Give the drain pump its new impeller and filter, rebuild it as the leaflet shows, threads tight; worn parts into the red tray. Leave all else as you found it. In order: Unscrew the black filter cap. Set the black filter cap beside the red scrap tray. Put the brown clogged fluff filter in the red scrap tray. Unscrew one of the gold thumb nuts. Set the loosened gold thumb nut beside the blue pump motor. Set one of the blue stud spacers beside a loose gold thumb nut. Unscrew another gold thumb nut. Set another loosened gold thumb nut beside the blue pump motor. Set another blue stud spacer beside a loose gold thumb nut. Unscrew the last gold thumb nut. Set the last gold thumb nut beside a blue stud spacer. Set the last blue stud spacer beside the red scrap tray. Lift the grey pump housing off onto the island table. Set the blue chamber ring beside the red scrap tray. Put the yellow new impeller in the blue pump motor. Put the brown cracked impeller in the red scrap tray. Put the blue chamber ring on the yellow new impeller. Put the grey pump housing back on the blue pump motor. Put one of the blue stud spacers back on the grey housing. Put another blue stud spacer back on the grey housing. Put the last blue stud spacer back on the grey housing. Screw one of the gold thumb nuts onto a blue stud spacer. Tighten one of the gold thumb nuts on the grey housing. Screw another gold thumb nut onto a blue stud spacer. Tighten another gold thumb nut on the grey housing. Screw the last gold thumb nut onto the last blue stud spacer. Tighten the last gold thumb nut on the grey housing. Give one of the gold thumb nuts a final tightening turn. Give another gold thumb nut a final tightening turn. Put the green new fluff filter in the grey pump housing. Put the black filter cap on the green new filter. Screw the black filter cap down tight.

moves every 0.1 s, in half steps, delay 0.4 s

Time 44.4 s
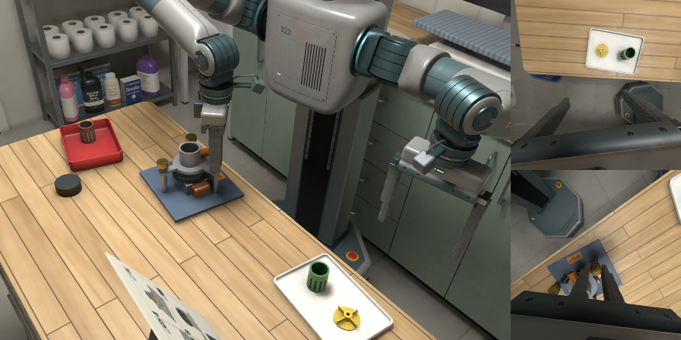C538 R489676469500600500504500400026e439588534 L584660403500600500422500563128e654622441

R499498502500352500500e488540492
R499498502500352500500
R500498500500350500500
R502498501500350500500
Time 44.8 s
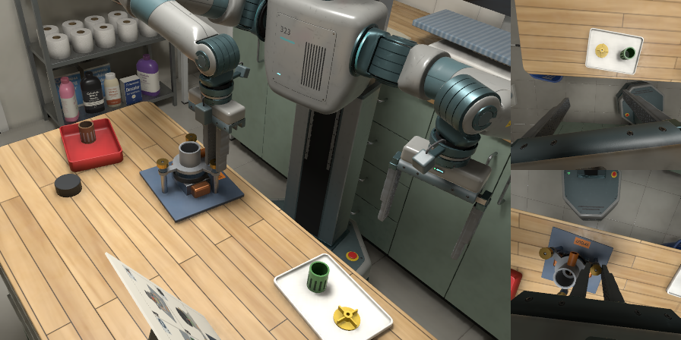C538 R489676469500600500577500436026e435596533 L584659403500600500422500563128e654622441

R502498501500350500500
R502498501500352500500e497532491
R502498501500352500500
R502498501500352500500
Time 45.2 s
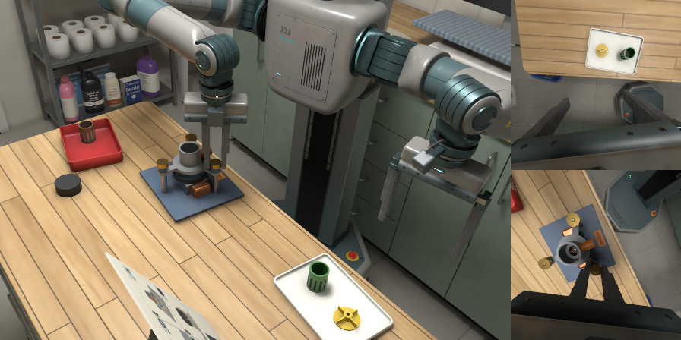C538 R489676469500600500599500514026e433602532 L584659403500600500422500563128e654622441

R501498503501352498500
R501498503501352498500
R501498503501350498500
R503498503500350500500e501524492
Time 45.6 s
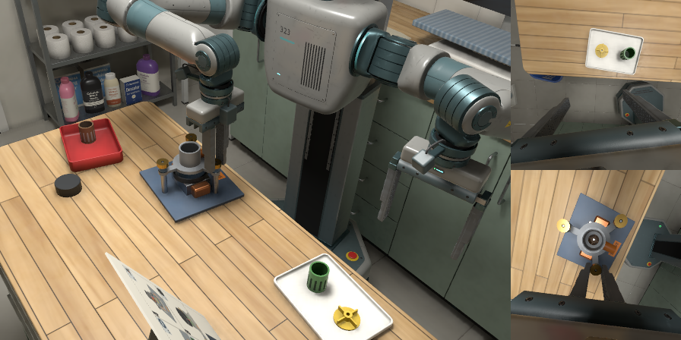C538 R489676469500600500555500583026e431607531 L584659403500600500422500563128e654622441

R503498503500350500500
R503498503500352500500
R501498503502352501500
R501498503502352501500
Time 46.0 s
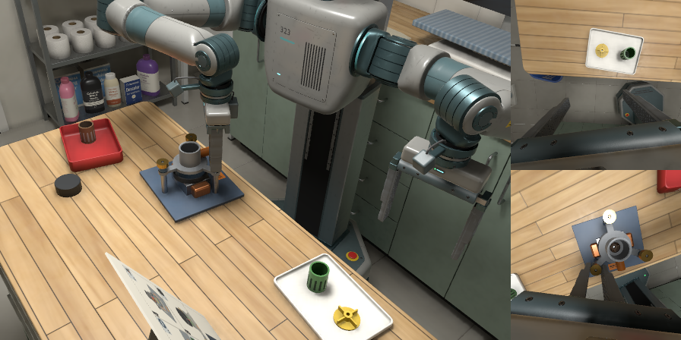C538 R489676469500600500475500597026e430613531 L584660403500600500422500563128e654622441

R501496503500352500500
R501496503500358500500
R501496503500398500500
R501498504500442500500
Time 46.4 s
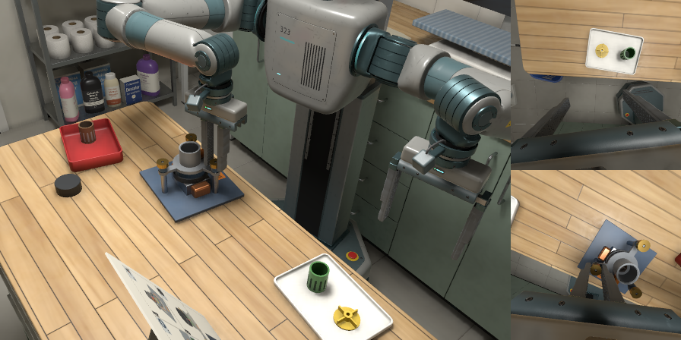C538 R489676469500600500411500546026e430616530 L584660403500600500422500563128e654622441

hold
hold
hold
hold
